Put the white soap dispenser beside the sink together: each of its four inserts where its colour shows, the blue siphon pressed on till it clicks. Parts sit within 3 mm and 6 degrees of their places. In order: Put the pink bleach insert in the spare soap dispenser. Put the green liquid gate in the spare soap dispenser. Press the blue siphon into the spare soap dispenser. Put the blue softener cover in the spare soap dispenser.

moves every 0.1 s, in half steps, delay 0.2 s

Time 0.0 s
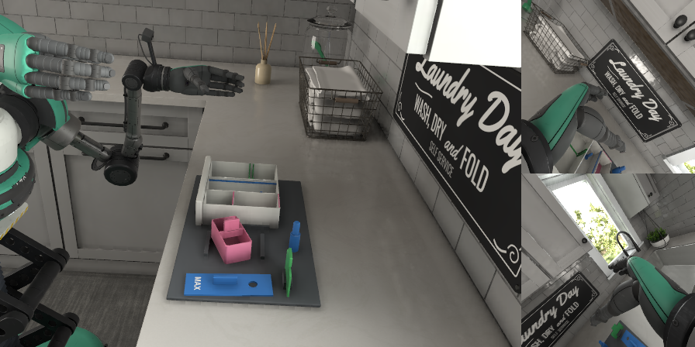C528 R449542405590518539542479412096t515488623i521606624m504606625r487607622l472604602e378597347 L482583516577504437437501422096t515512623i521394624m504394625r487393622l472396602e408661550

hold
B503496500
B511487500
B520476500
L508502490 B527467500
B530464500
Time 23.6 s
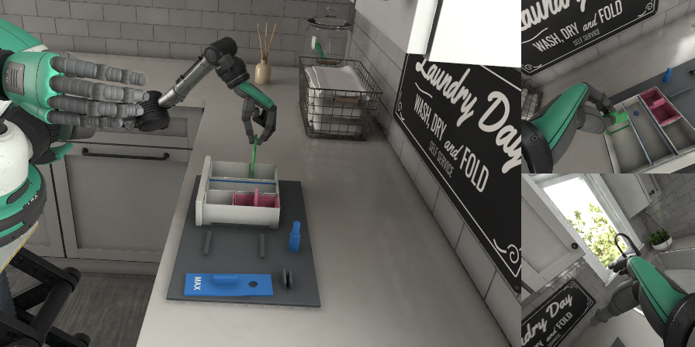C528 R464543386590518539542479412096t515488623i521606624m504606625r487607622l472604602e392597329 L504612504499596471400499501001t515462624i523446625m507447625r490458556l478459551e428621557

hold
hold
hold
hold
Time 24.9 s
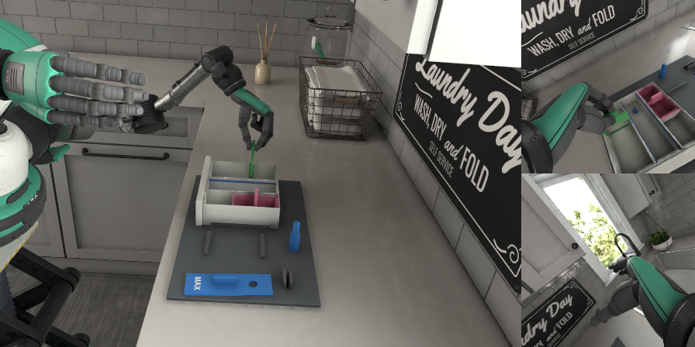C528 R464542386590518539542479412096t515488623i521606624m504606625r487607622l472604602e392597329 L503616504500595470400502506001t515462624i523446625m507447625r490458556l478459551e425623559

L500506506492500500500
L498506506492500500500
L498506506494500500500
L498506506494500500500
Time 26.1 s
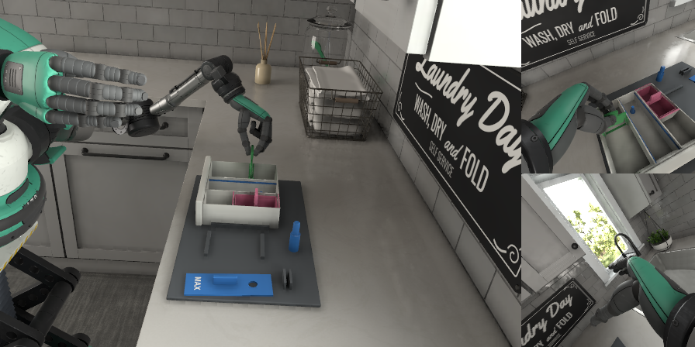C528 R464542386590517539542479412096t515488623i521606624m504606625r487607622l472604602e392597329 L503620505500591459400503506000t517462624i523446625m507448624r490458556l478459551e420628562

hold
hold
Lt500479491i498509497m498509496r500499500
hold
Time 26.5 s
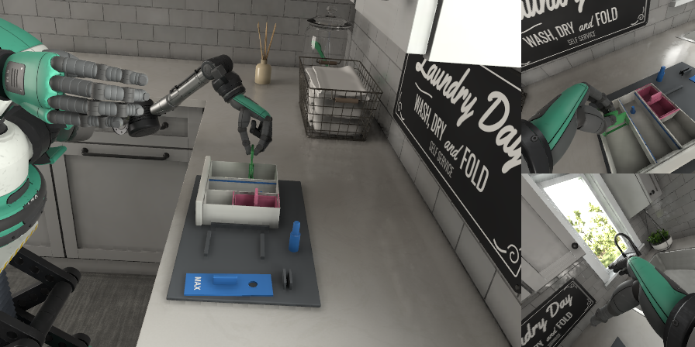C528 R464542386590518539542479412096t515488623i521606624m504606625r487607622l472604602e392597329 L503619506500591459400503506001t516462624i523446625m507448625r490458556l478459551e421628562

L502496500
L502490502
L500482500498500500500
L498476498494498500500
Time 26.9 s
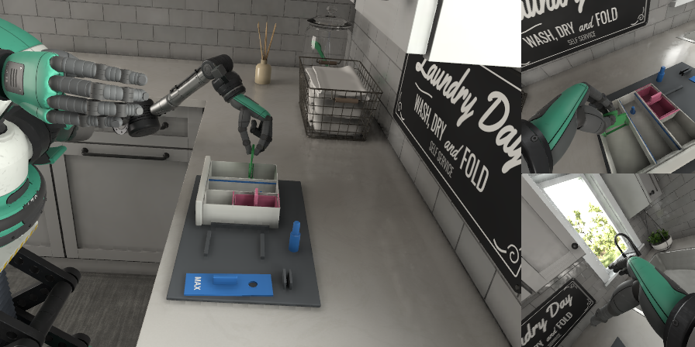C528 R464542386590518539542479412096t515488623i521606624m504606625r487607622l472604602e392597329 L503618506500591459400503506000t515462624i523445626m505447626r490457556l478459551e421627562

L498476498488498500500
L500484498484498500500
L500492500486500500500
L500496500492500500500
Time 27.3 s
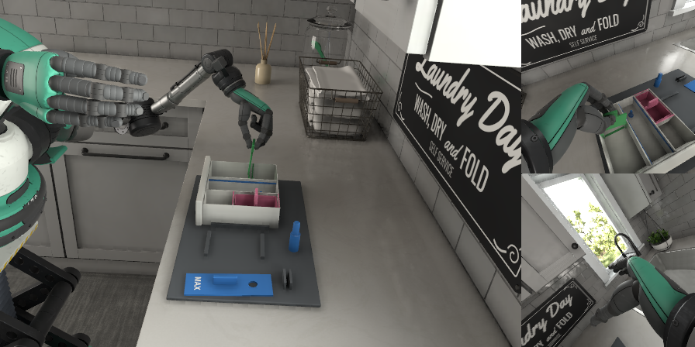C528 R464542386590517539542479412096t515488623i521606624m504606625r487607622l472604602e392597329 L503614505500588452400503504000t515461624i523445626m505447626r490457556l478459551e421627562

hold
Lt500480492i498510496m500511495
hold
L500500500500498498500
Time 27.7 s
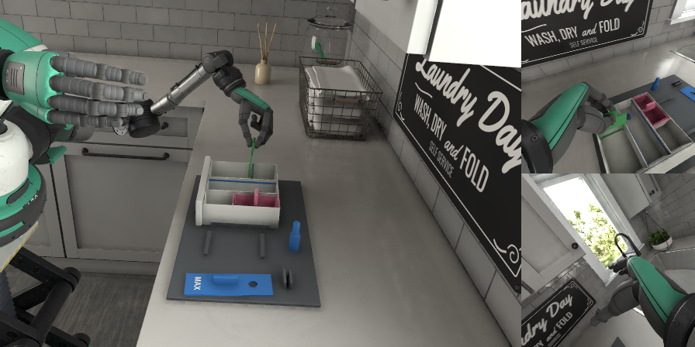C528 R464542386590518539542479412096t515488623i521606624m504606625r487607622l472604602e392597329 L503613505500586449400503504001t515461624i523445626m505447626r490457556l478459551e421628562

L498502498504496492500
L498504498508494488500
L496504496510494488500
L498504496508494490500
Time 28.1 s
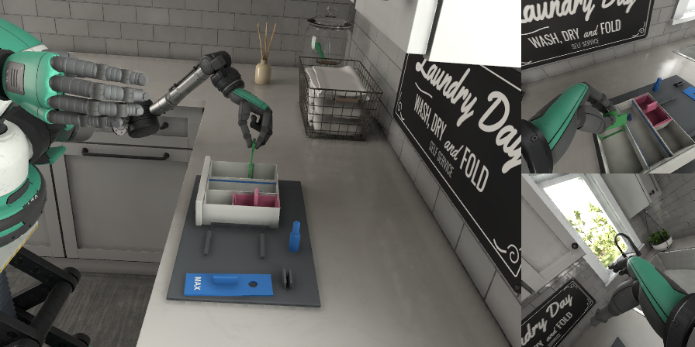C528 R464542386590518539542479412096t515488623i521606624m504606625r487607622l472604602e392597329 L503614505506587452400508502001t515462624i523446626m506447626r490457556l478459551e420628563

hold
hold
hold
L498500500
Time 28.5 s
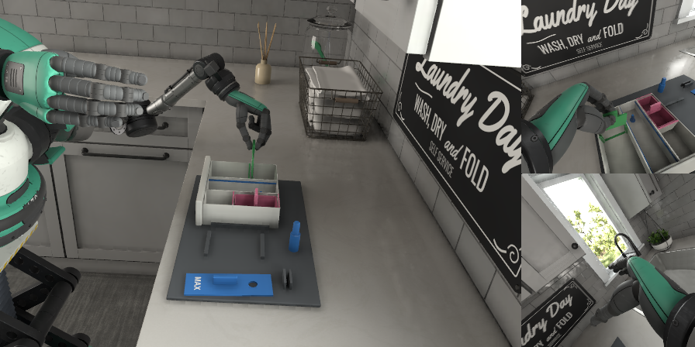C528 R464542386590518539542479412096t515488623i521606624m504606625r487607622l472604602e392597329 L503615504511589455401512500001t515462624i523446626m506447626r490457556l478459551e418629564

L498502500502500502500
L498502500
hold
hold
L500502500t499480492
